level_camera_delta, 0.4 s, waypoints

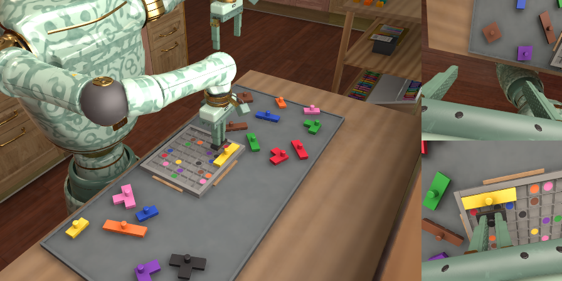R 2 618 789, -1 100 0, -54 0 -84, 12. L 37 469 1109, 0 100 0, -57 0 -82, 110. Base. Camera 1491, -2 62 78, 100 3 0

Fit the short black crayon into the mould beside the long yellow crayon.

R498520501500500500497 L500500500 B500500500
